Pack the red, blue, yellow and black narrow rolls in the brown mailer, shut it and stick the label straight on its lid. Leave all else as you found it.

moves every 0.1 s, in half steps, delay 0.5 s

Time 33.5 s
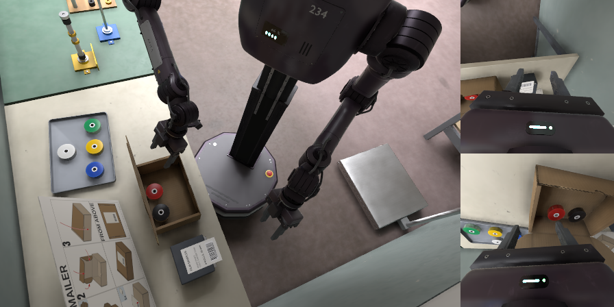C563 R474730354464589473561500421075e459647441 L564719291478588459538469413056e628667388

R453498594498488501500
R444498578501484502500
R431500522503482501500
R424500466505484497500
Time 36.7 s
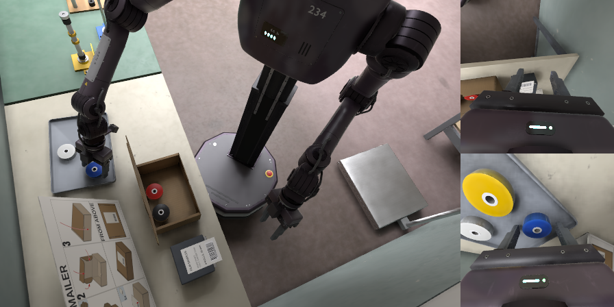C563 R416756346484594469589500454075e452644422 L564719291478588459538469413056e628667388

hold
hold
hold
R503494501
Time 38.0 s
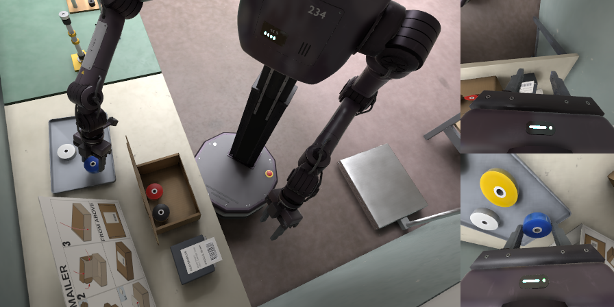C563 R418744348483594469588500453058e449639429 L564719291478588459538469413056e628667388

R557490589492510503500
R558488586493510504500
R558488586495510503500
R561488584495510503500
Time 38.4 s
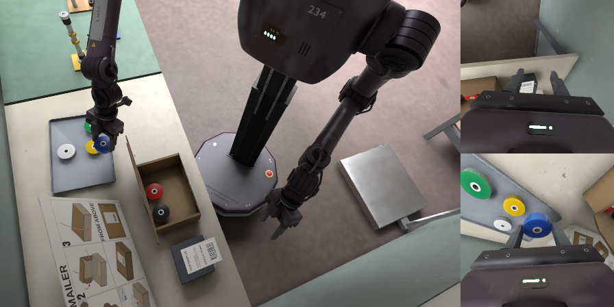C563 R428734363479592468585501447058e445624444 L564719291478588459538469413056e628667388

R566488574493512504500
R574490532495514503500
R578494484498516501500
R566498441502514499500
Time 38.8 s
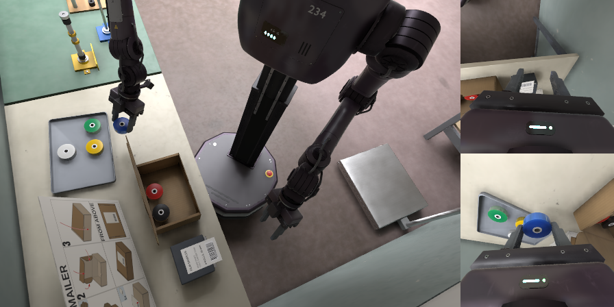C563 R441731382474590466580500441058e444609452 L564719291478588459538469413056e628667388

R552502412503510498500
R545502402504510495500
R542502404504510495500e523586473
R543502406502508496500
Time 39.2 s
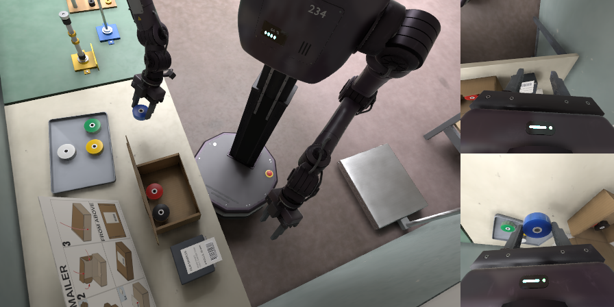C563 R456729393469588465574500433058e444606454 L564719291478588459538469413056e628667388

R545502405502508496500
R544502408504510495500
R543500406504510495500
R543502406503510498500
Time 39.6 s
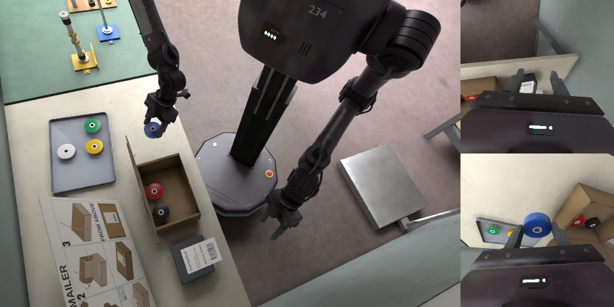C563 R467730374468590470568500427058e448623453 L564719291478588459538469413056e628667387

R545502405503510498500
R544500408502508496500
R541502414502508496500
R532500433502506496500
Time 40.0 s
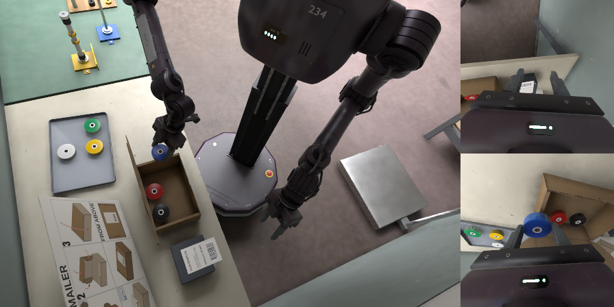C563 R476731353469592475563500422058e458644444 L564719291478588459538469413056e628667387

R522498454501504497500
R510498479
hold
hold
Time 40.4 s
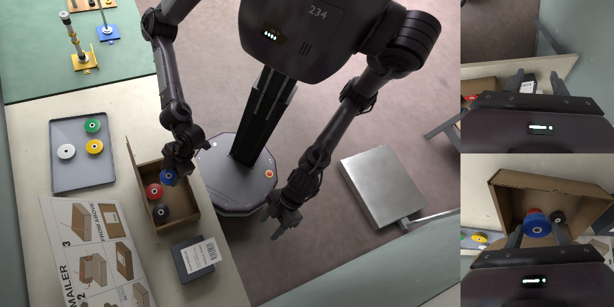C563 R485732332470593480557500418058e472661428 L564719291478588459538469413056e628667387

hold
hold
hold
R502520499
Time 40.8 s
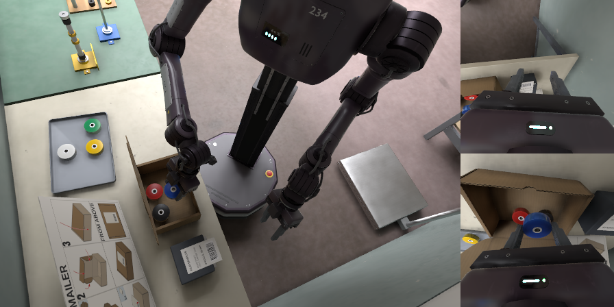C563 R488732323471594481555500416058e479665417 L564719291478588459538469413056e628667388

R503544498
R504564495e489492466
R504572492
R503564493
R503548498
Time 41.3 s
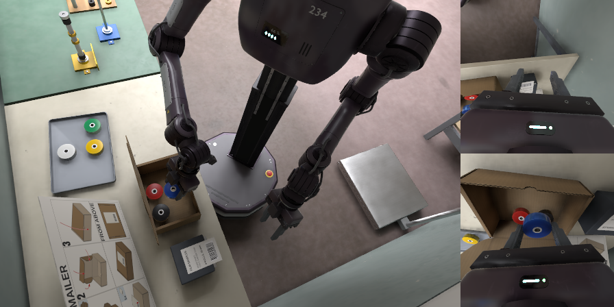C563 R488732323471594481555500416058e478665417 L564719291478588459538469413056e628667388

R503536501
R503530501500500500511
R503516501
hold
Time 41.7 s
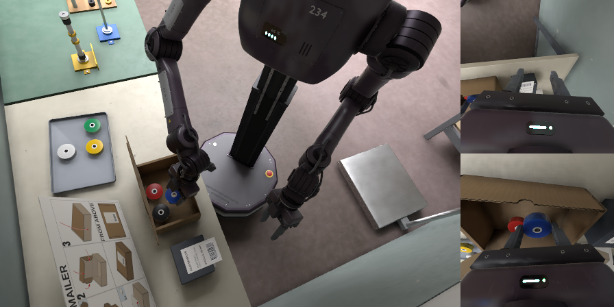C563 R489743322471594481555501416058e477663411 L564719291478588459539469413056e628667388

hold
hold
hold
R499496503
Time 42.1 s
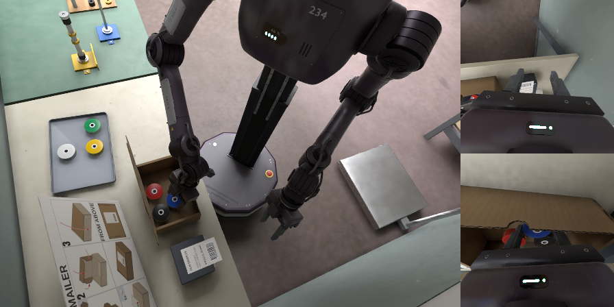C563 R489755321471594481555500416058e478664407 L564719291478588459538469413056e628667388

R506480506
R512458511
R515432519
R513416527500500500506
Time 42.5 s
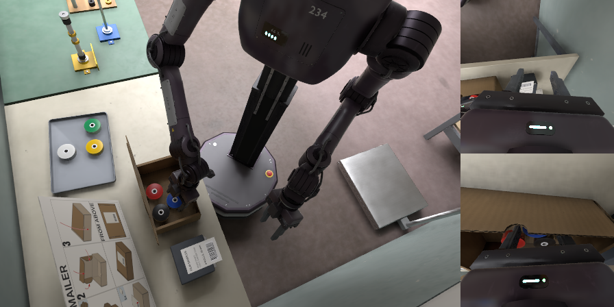C563 R489756321471594481555500416069e479664407 L564719291478588459538469413056e628667388

R496414541
R477426556499500503500
R463454573498500504500e467478573
R453478587496500505500
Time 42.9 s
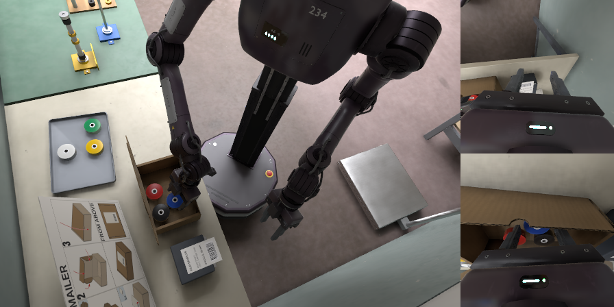C563 R490751322471594481555500416069e478664409 L564719291478588459538469413056e628667388

R451492593497498507500
R454496593497498507500
R454498593496498505500
R453498592496498505500
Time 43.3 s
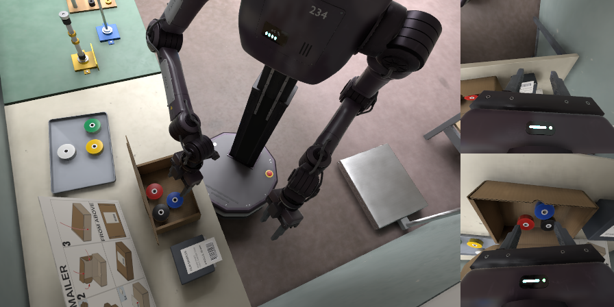C563 R490733330471594481555500416075e476663423 L564719291478588459538469413056e628667388

R449498589497498507500
R444500586497498507500
R433500576
R424498566498498501500
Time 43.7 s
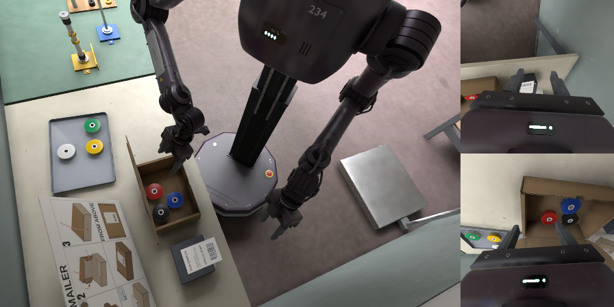C563 R480730350467592478556500417075e463651439 L564719291478588459538469413056e628667388

R415498545502496499500
R406500525503498498500
R403500503504498495500
R405500484506498494500
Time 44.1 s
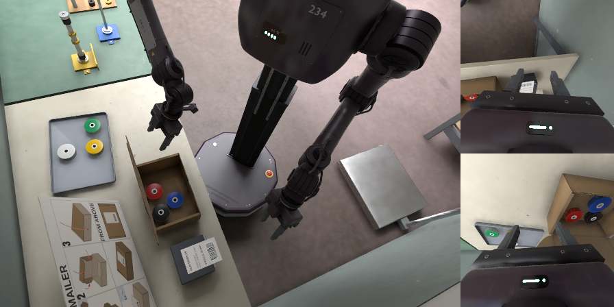C563 R468730370464590475557500418075e450631449 L564719291478588459538469413056e628667388

R406498474507498493500
R408502470506498491500e495516479
R418518471504500492500e498534472
R431536476504500495500
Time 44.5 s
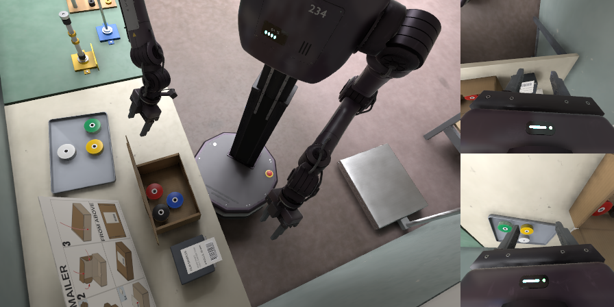C563 R449730380465590475559500419075e445615452 L564719291478588459538469413056e628667387

R459542486503498498500
R486536493
R499520498
R503504501
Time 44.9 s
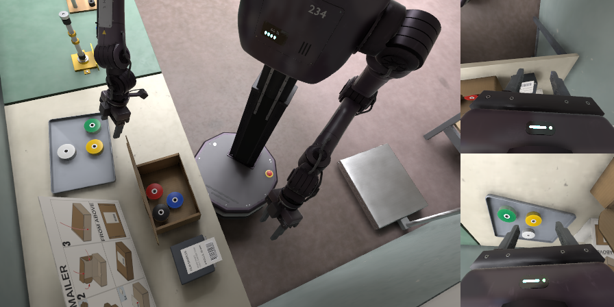C563 R427731376470593478560500420075e444615449 L564719291478588459538469413056e628667388

hold
hold
hold
hold
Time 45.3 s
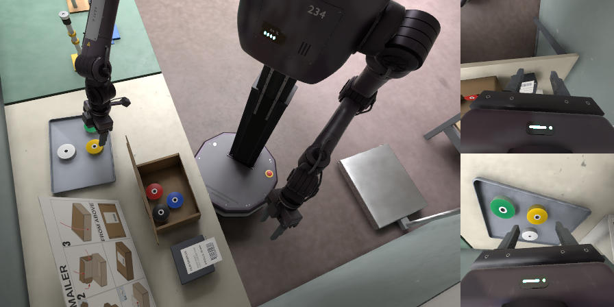C563 R417739372473594480560500420075e445625444 L564719291478588459538469413056e628667388

hold
R503496501
hold
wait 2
R495518496
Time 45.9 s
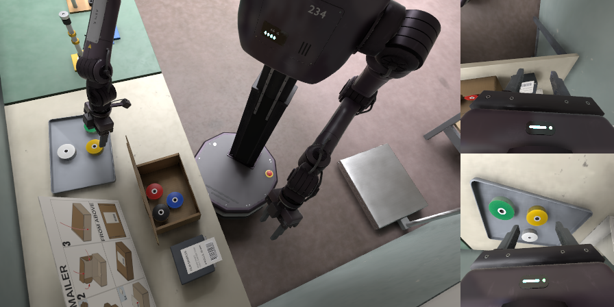C563 R417740372473594480560500420075e445625444 L564719291478588459538469413056e628667388

R489538491
R488548489
R485550488500500500500
R489544491
R493534493
